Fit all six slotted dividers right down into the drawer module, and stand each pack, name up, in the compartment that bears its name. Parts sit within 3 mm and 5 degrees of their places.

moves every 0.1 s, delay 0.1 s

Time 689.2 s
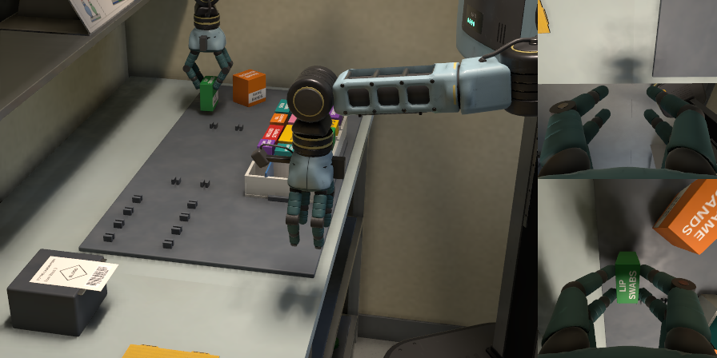C527 R464680738500600501599500484026t519479631i519522631m481521631r481479631e540610740 L514669542500600500523500597048t519533631i519468631m481468631r481532631e589602529

R519447438500501500500
R523462424
R525477417
R526489413499501499500
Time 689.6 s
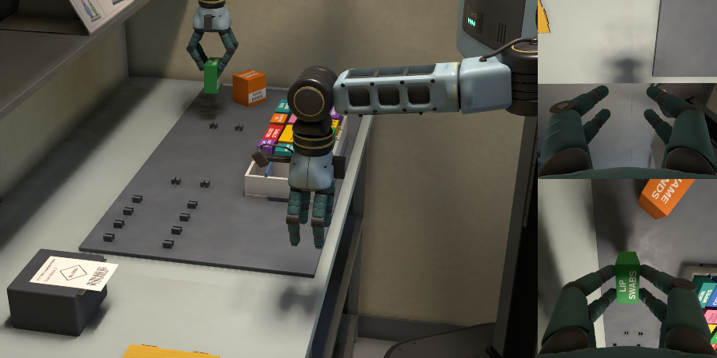C527 R468664722499600501599501484026t519479631i519522631m481521631r481479631e542605744 L514669542500600500522500597048t519533631i519468631m481468631r481532631e589602529

R526496411499502499500e486500483
R526498410e482501477
R527499410e478501471
R527499410499501500500
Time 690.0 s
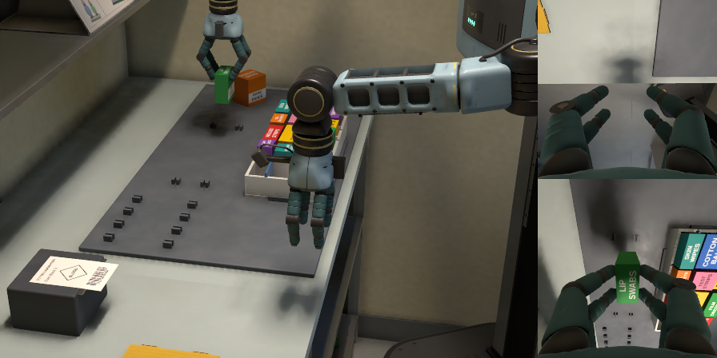C527 R476661697500600501598501482026t519479631i519522631m481521631r481479631e539605740 L514669542500600500523500597048t519533631i519468631m481468631r481532631e589602529

R527499411499501500500
R526499411
R526499412499501500500
R526500413499502500500
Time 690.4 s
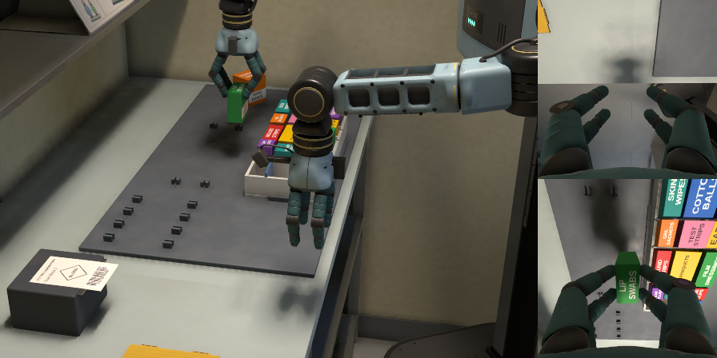C527 R483661670500600501598501481026t519479631i519522631m481521631r481479631e532606729 L514669542500600500523500597048t519533631i519468631m481468631r481532631e589602529

R525500417
R521500430
R517501445
R511503465
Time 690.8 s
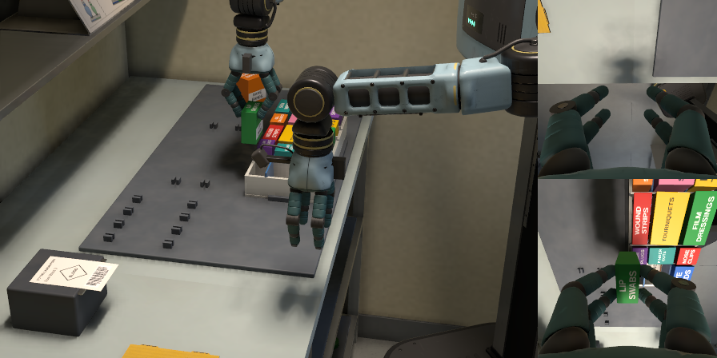C527 R491662645500600501598500479026t519479631i519522631m481521631r481479631e526607712 L514669542500600500523500597048t519533631i519468631m481468631r481532631e589602529

R507505482
hold
hold
R501500500499500500500
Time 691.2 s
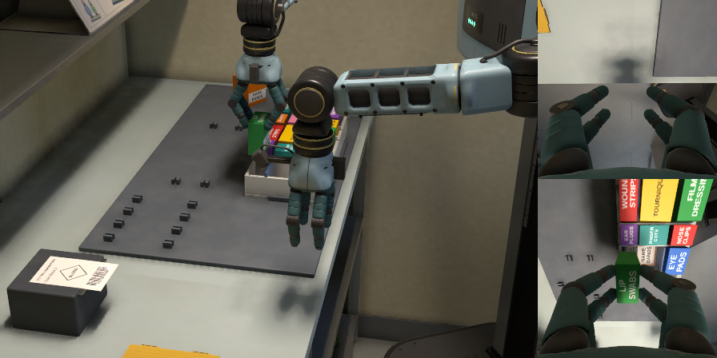C527 R494663636500600501598500479026t519479631i519522631m481521631r481479631e525608706 L514669542500600500523500597048t519533631i519468631m481468631r481532631e589602529

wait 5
R501500501
R501500502
hold
hold
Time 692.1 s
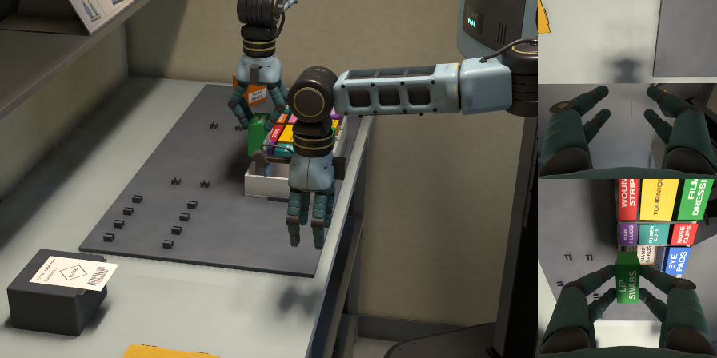C527 R494663636500600500598500479026t519479631i519522631m481521631r481479631e525608706 L514669542500600500523500597048t519533631i519468631m481468631r481532631e589602529

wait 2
R501504501
R501510501
R501515501
R501518501
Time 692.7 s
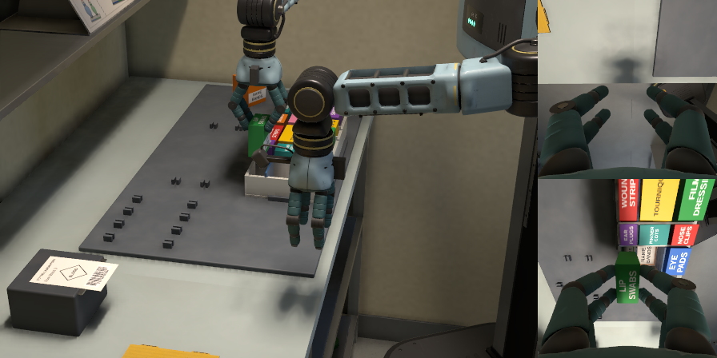C527 R494664636500600500598500479026t519479631i519522631m481521631r481479631e525609706 L514669542500600500523500597048t519533631i519468631m481468631r481532631e589602529

R503522502
R504526502
R503530501501500499500
R501531500
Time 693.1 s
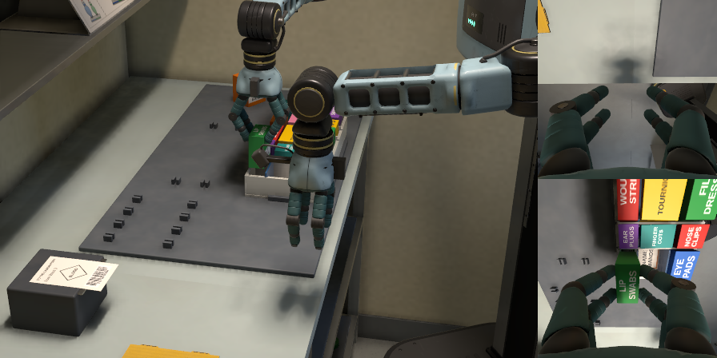C527 R494671636500600500598500479026t519479631i519522631m481521631r481479631e525611706 L514669542500600500523500597048t519533631i519468631m481468631r481532631e589602529

R500528499
R500524500
R501518501
R501512501
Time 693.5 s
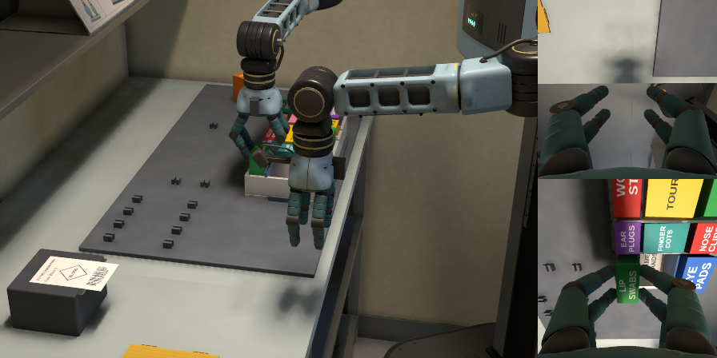C527 R494680636501600501598499479026t519479631i519522631m481521631r481479631e526615704 L514669542500600500523500597048t519533631i519468631m481468631r481532631e589602529

R501507501
hold
hold
hold
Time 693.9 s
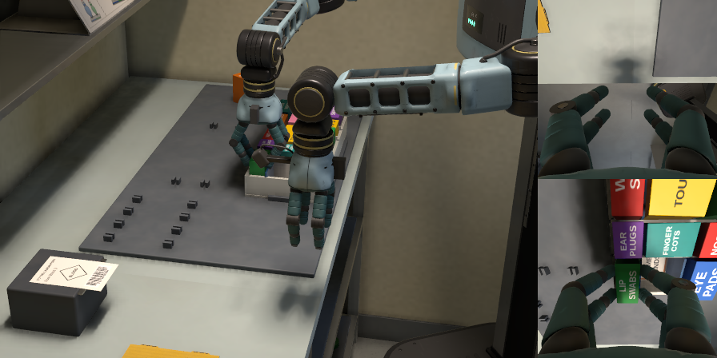C527 R494683636501600501598499479026t519479631i519522631m481521631r481479631e526616704 L514669542500600500523500597048t519532631i519468631m481468631r481532631e589602529

R501499500t500503499i500495498m500496499r500504499
R501497500t500501500i500498500m500499500r500501500
R501491501t500499500i500501500m500501500r500499500
R501484503t500497500i500503500m500503500r500497500
R500477513501501500500t500495500i500505500m500505500r500495500
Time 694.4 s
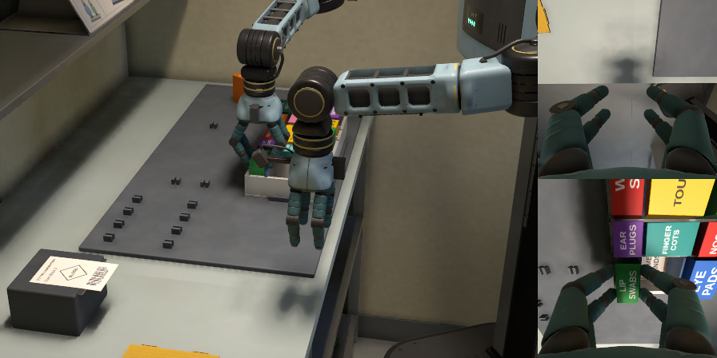C527 R494682636501600501598499479029t519478631i519523631m481523631r481478631e526616704 L514669542500600500523500597048t519533631i519468631m481468631r481532631e589602529

R500473527501503500500t500483500i500516500m500516500r500484500
R498478547500506500500r500485500e506485541
R497486565500509500500e513488555
R497494579500511500500
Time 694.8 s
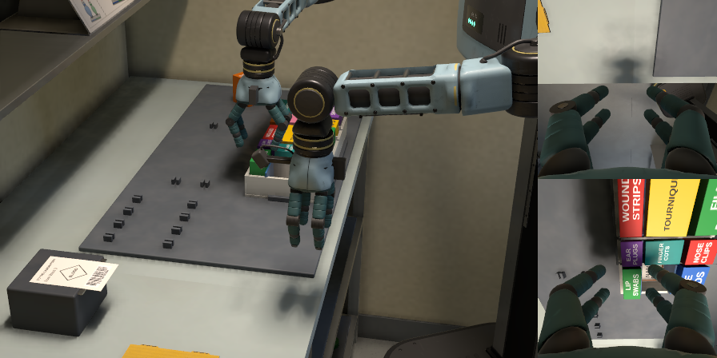C527 R493675644500600501597500476057t519463631i519536631m481536631r481464631e526613710 L514669542500600500523500597048t519532631i519468631m481468631r481532631e589602529

R497498587500512499500
R497499591500513499500
R496500592500513500500
R496500592500513500500
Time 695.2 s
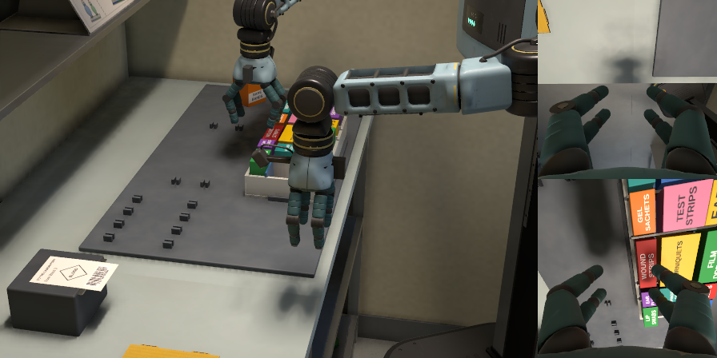C527 R492674669501600500593499464062t519461631i519539631m481539631r481461631e533610730 L514669542500600500523500597048t519533631i519468631m481468631r481532631e589602529

R496500592500513500500
R497500591501513500500
R496499591501513500500
R496499591501513500500
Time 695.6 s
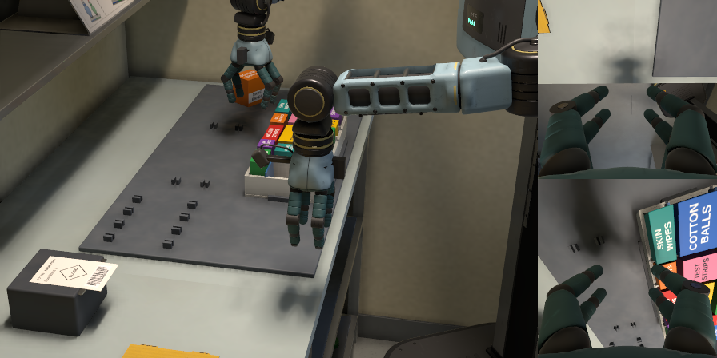C527 R490674697501600500588499452062t519461631i519539631m481539631r481461631e545608746 L514669542500600500522500597048t519533631i519468631m481468631r481532631e589602529

R496499591500513500500
R497499591500513500500
R497499591501512501500
R497499587501512501500
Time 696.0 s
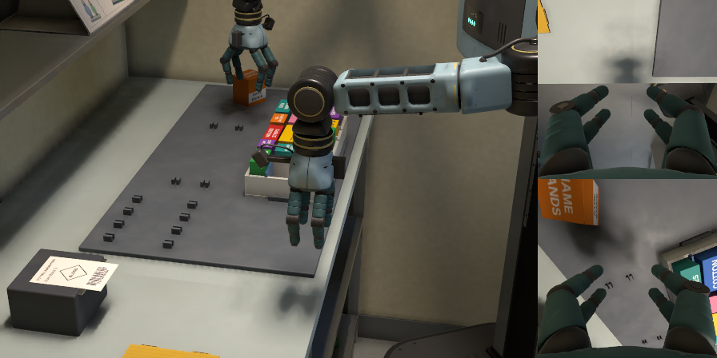C527 R488674725501600499580499440062t519461631i519539631m481539631r481461631e555605755 L514669542500600500523500597048t519533631i519468631m481468631r481532631e589602529

R497499581501511501500
R498499564501509501500
R499500546501507500500
R500500527
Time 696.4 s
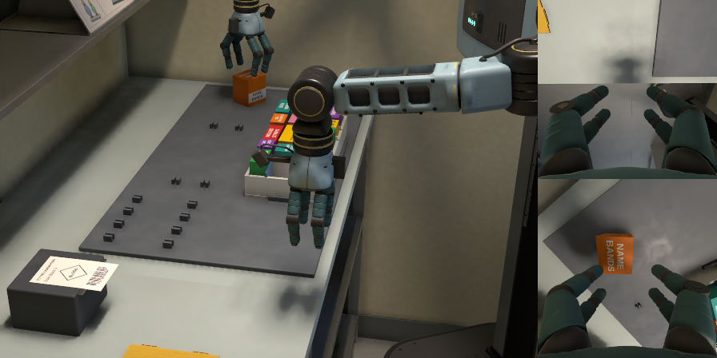C527 R486674750500600499573499431062t519461631i519539631m481539631r481461631e561603758 L514669542500600500523500597048t519533631i519468631m481468631r481532631e589602529

hold
hold
hold
hold
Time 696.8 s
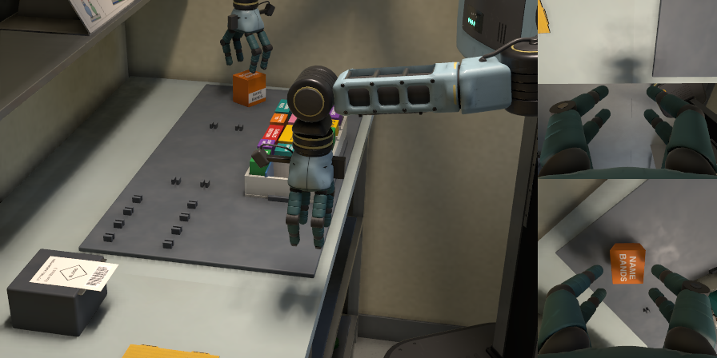C527 R486674753500600500571500430062t519461631i519539631m481539631r481461631e561603758 L514669542500600500523500597048t519533631i519468631m481468631r481532631e589602529

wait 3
R501498498
hold
R501498498
hold
hold
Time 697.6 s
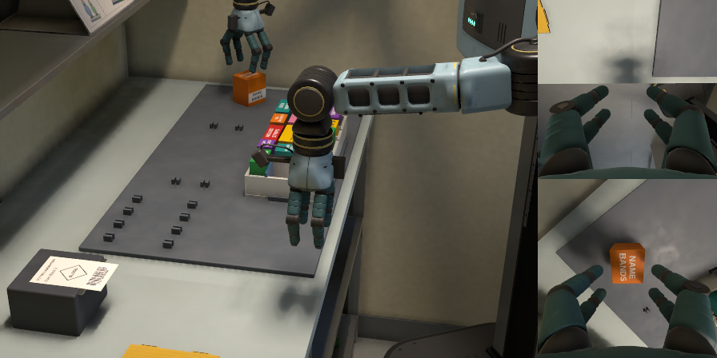C527 R486674753500600500571500430062t519461631i519539631m481539631r481461631e561603758 L514669542500600500523500597048t519533631i519468631m481468631r481532631e589602529

R502504499500500501500
R502509500
R503515500
R502518500
R502517500
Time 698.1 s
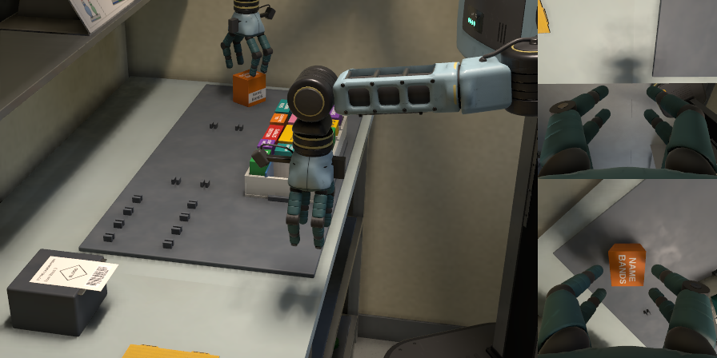C527 R486677753500600500571500430062t519461631i519539631m481539631r481461631e561604758 L514669542500600500523500597048t519533631i519468631m481468631r481532631e589602529

R501513500
R501508500
hold
hold
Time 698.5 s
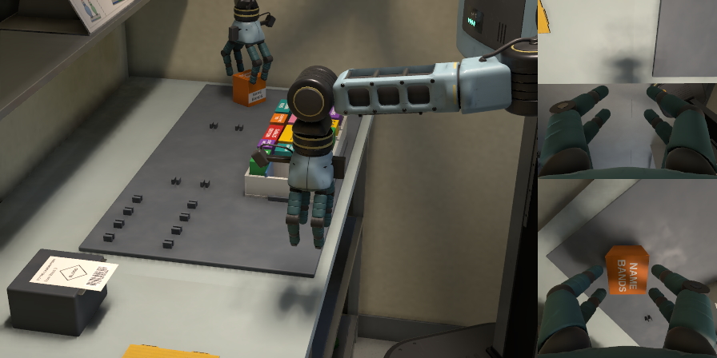C527 R486681753500600500571500430062t519461631i519539631m481539631r481461631e560605758 L514669542500600500523500597048t519533631i519468631m481468631r481532631e589602529

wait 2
Rt500505500i500495500m500495500r500505500
R501500499
Rt500505500i500495500m500495500r500505500
Rt500505500i500495500m500495500r500505500
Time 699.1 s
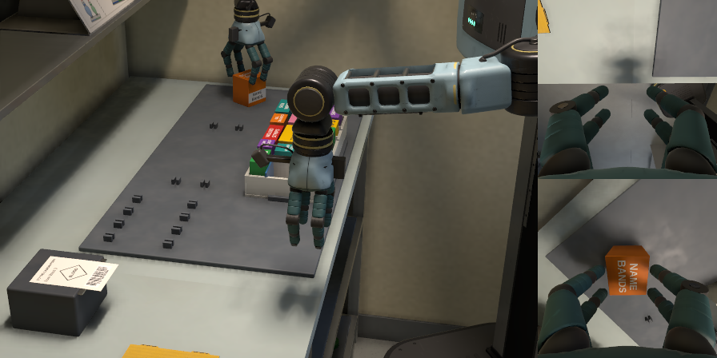C527 R486682753500600500571500430056t519464631i519536631m481536631r481464631e560605758 L514669542500600500522500597048t519533631i519468631m481468631r481532631e589602529

Rt500505500i500495500m500495500r500505500
Rt500502500i500497500m500497500r500503500
Rt500504499i500493499m500493499r500507499
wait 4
R502498499
R502495499500499500500
R501489498
R500482494500495500500
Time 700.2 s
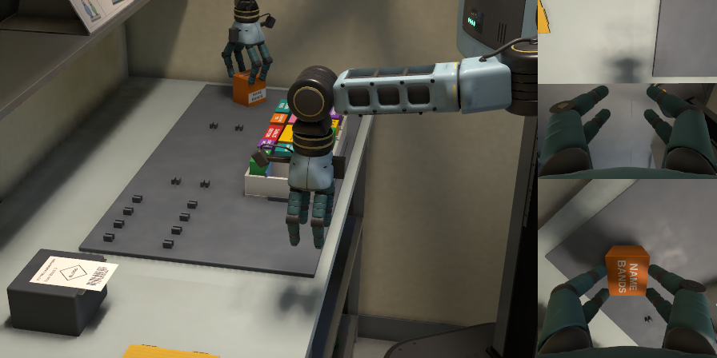C527 R486682753500600500571500430050t519467631i519534631m481533631r481467631e560605758 L514669542500600500523500597048t519533631i519468631m481468631r481532631e589602529

R498475488500489500500
R495470477500480500500
R493467466500470500500
R491466455500460500500
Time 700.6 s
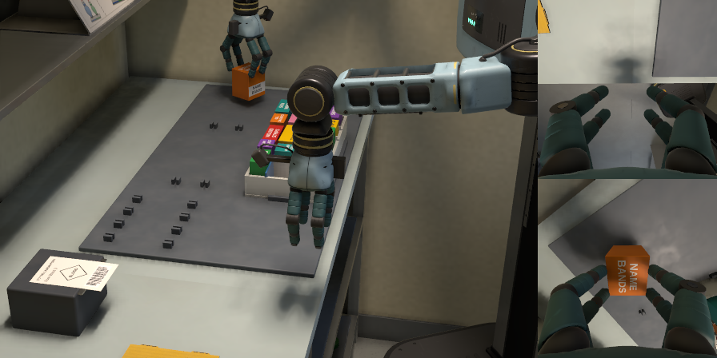C527 R485676750500600500577500437050t519467631i519534631m481533631r481467631e560604758 L514669542500600500523500597048t519533631i519468631m481468631r481532631e589602529

R491468446500452500500e483498491
R491469440500446500500e479498488
R492472435500442500500e476498485
R494476432500439500500
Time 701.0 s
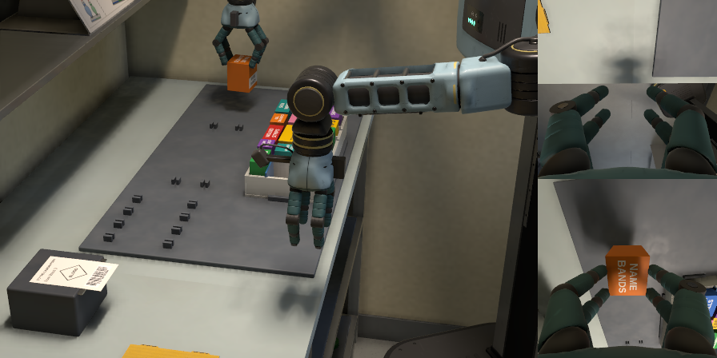C527 R482666736500600500597500477050t519467631i519534631m481533631r481467631e556603756 L514669542500600500523500597048t519533631i519468631m481468631r481532631e589602529

R497482430500438500500
R500487429500437501500
R503492429500437501500
R506496429500436500500
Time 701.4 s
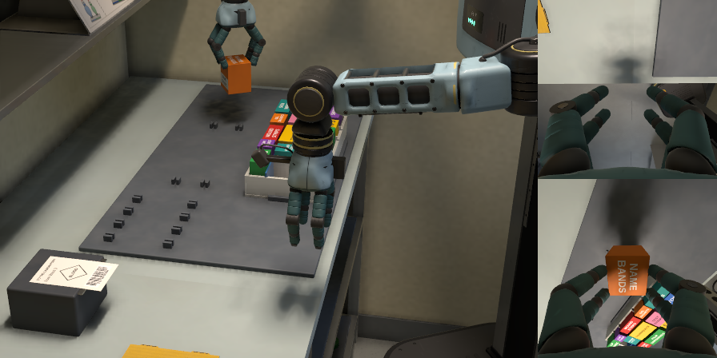C527 R481660715500600500592500540050t519467631i519534631m481533631r481467631e549603750 L514669542500600500523500597048t519533631i519468631m481468631r481532631e589602529

R509498429500436500500
R511499429500436500500e474500473
R514499430500437500500e475502471
R517499430500437500500e476501470
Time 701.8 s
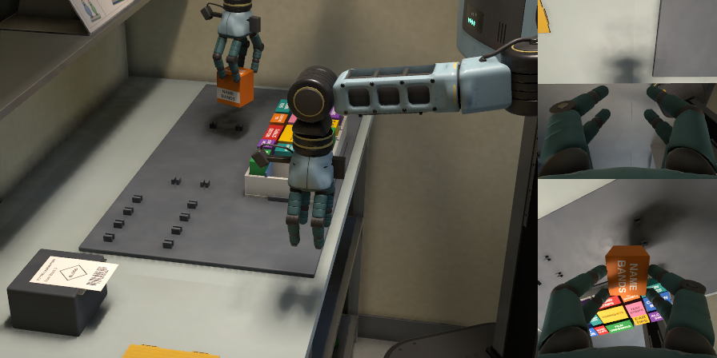C527 R483659693500600500547500588050t519467631i519534631m481533631r481467631e541605743 L514669542500600500523500597048t519533631i519468631m481468631r481532631e589602529

R520499430500437500500e477502468
R523499430499437500500
R526499430499437500500
R529499430500437500500
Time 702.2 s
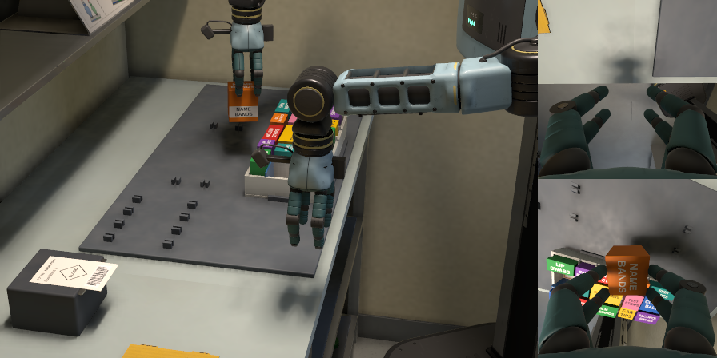C527 R488659672500600501483499598050t519467631i519534631m481533631r481467631e534605733 L514669542500600500523500597048t519533631i519468631m481468631r481532631e589602529

R532499430500436500500
R533499433500438500500
R533499437499442500500
R530500446499451500500
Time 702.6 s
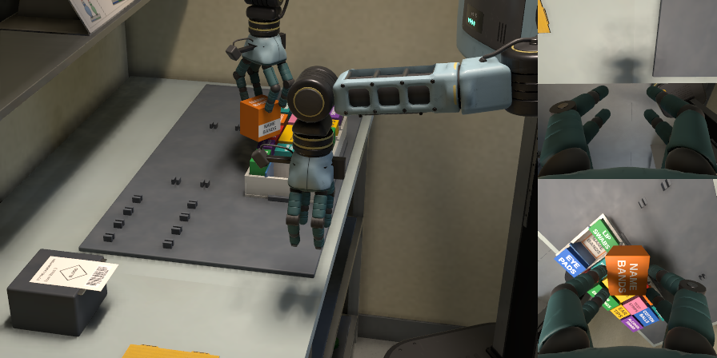C527 R497659651500600501426499567050t519467631i519534631m481533631r481467631e528606721 L514669542500600500523500597048t519533631i519468631m481468631r481532631e589602529

R525501458499462500500
R518502472499474500500
R510504485
R505504493
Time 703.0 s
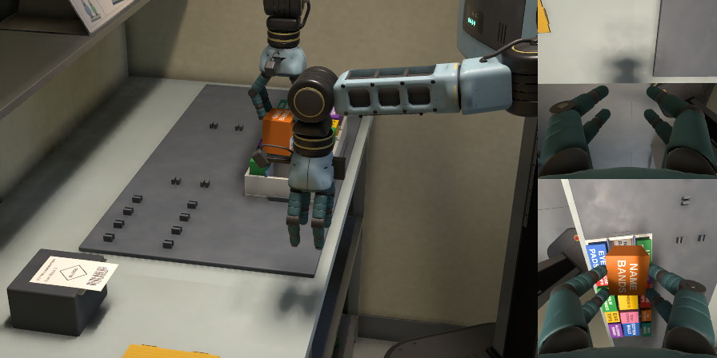C527 R505660636500600500404500527050t519467631i519534631m481533631r481467631e525606710 L514669542500600500523500597048t519533631i519468631m481468631r481532631e589602529

R502503498
R501502500500499500500
hold
R501500501
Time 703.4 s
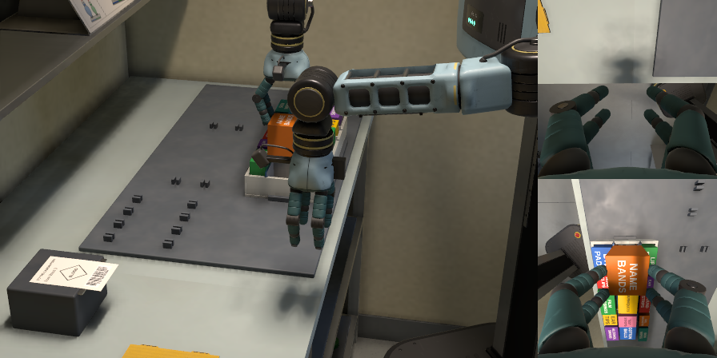C527 R506661635500600500402500521050t519467631i519534631m481533631r481467631e525607709 L514669542500600500523500597048t519533631i519468631m481468631r481532631e589602529

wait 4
R501499502
R501499503
hold
hold
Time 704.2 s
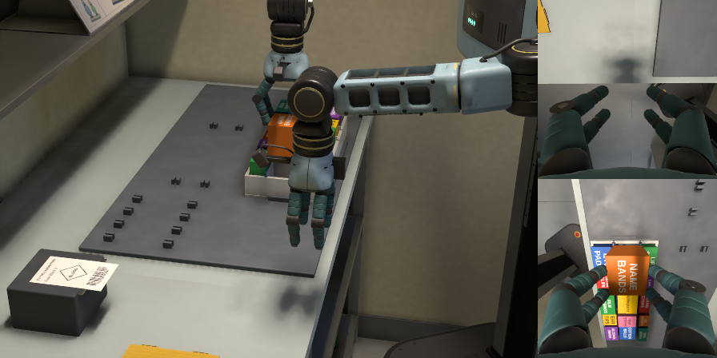C527 R506661635500600500402500521050t519467631i519534631m481533631r481467631e525607709 L514669542500600500523500597048t519533631i519468631m481468631r481532631e589602529

hold
hold
R502504501
R502509501
R502515501
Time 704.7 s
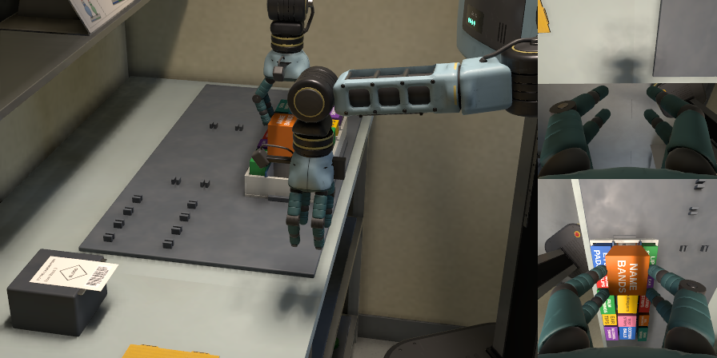C527 R506661635500600500402500521050t519467631i519534631m481533631r481467631e525607710 L514669542500600500523500597048t519532631i519468631m481468631r481532631e589602529

R502518501
R502522502
R502526503
R501526503
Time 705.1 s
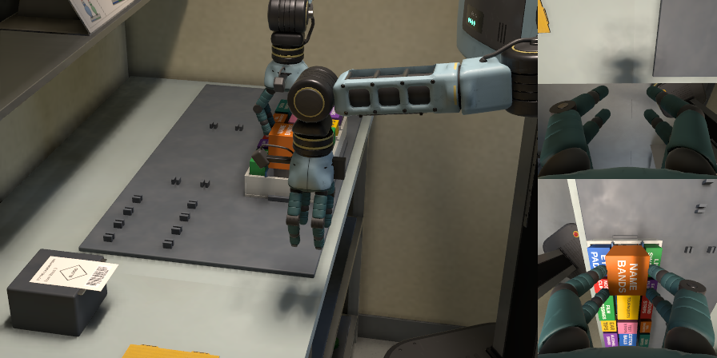C527 R507667635500600500402500521050t519467631i519534631m481533631r481467631e526609710 L514669542500600500523500597048t519532631i519468631m481468631r481532631e589602529

R501525501501499500500
R501522500
R501519499
R501514500500500500500
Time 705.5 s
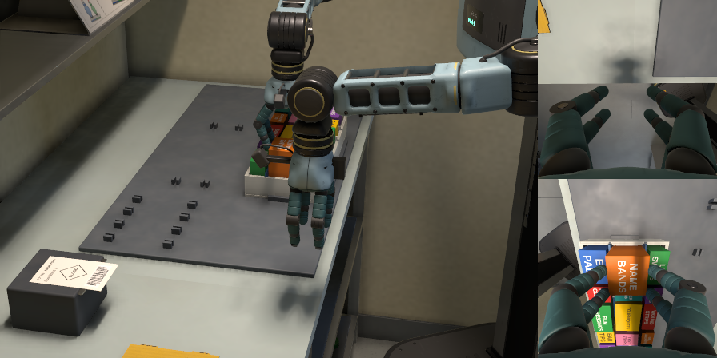C527 R507675636500600501402500520050t519467631i519534631m481533631r481467631e526612709 L514669542500600500523500597048t519533631i519468631m481468631r481532631e589602529

R501510501
hold
hold
hold
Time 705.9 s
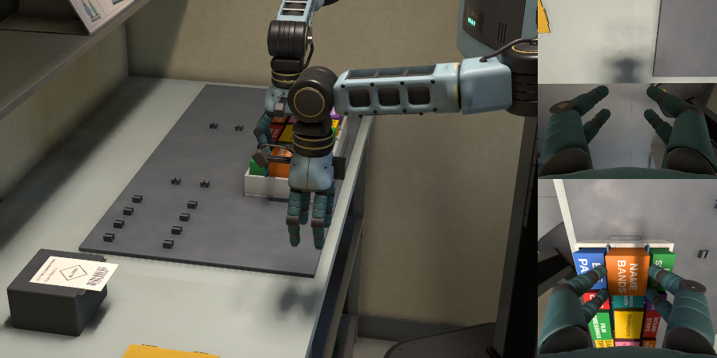C527 R507678636500600501402500520050t519467631i519534631m481533631r481467631e526614709 L514669542500600500523500597048t519533631i519468631m481468631r481532631e589602529

hold
Rt500502500i500495499m500495499r500505499
R501497501t500501500i500498500m500498500r500502500
R501493501t500499500i500501500m500501500r500499500
R502487502t500497500i500503500m500503500r500497500
R505479508t500496500i500504500m500504500r500496500
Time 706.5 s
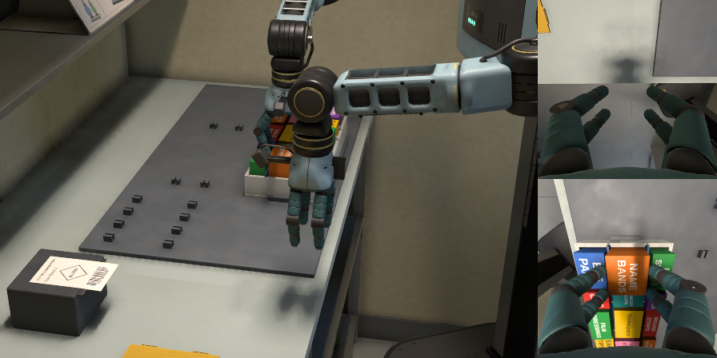C527 R507677636500600501402500520053t519466631i519535631m481535631r481466631e526614709 L514669542500600500523500597048t519533631i519468631m481468631r481532631e589602529

R510471517
R518460530t500498500
R524451541
R528446547500500500500t500499500m500501500r500499500
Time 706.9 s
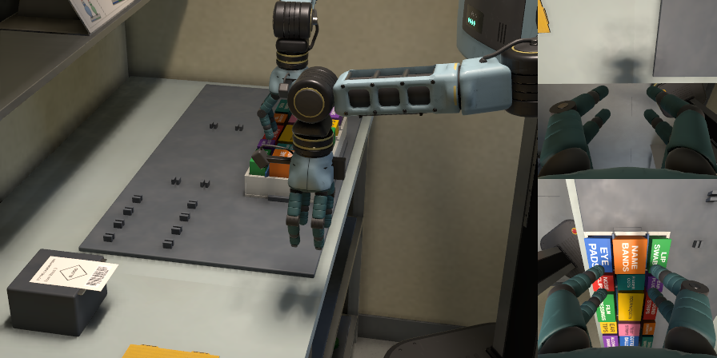C527 R510668641500600501402500520059t519462631i519538631m481538631r481463631e527611714 L514669542500600500523500597048t519533631i519468631m481468631r481532631e589602529

R529447548
R525456540
R519467530500500499500
R512481518
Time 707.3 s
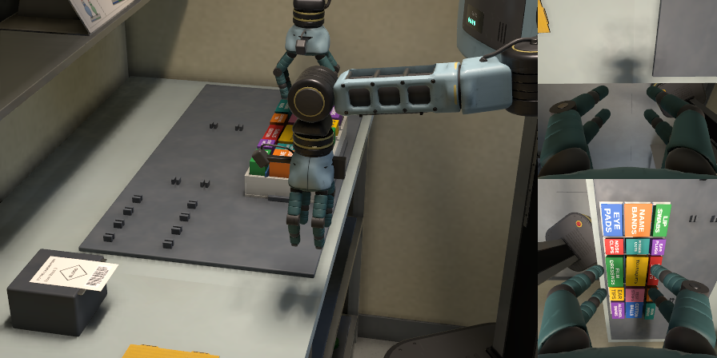C527 R517653654499600500402499520060t519462631i519538631m481538631r481462631e531604728 L514669542500600500522500597048t519533631i519468631m481468631r481532631e589602529

hold
R503496504
Re500497501
hold
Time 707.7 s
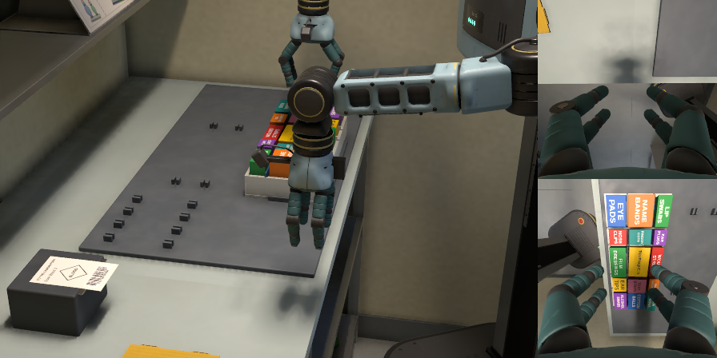C527 R519650657500600500402500520060t519462631i519538631m481538631r481462631e533603732 L514669542500600500523500597048t519532631i519468631m481468631r481532631e589602529

hold
hold
hold
R502503506501500500500t500505500i500495500m500495500r500505500
R505507512502500500500
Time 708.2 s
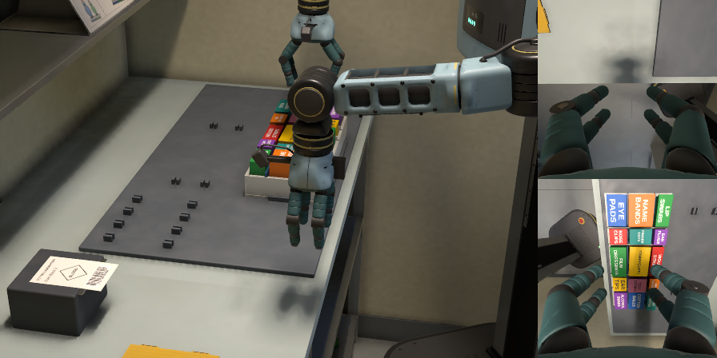C527 R519650657500600500402500520060t519462631i519538631m481538631r481462631e534602732 L514669542500600500523500597048t519533631i519468631m481468631r481532631e589602529

R509514525505500499500t500505500i500495500m500495500r500505500
R514521537507500499500t500505500i500495500m500495500r500505500
R517527548509500498500t500505500i500495500m500495500r500505500
R520532555510500498500t500505500i500495500m500495500r500505500
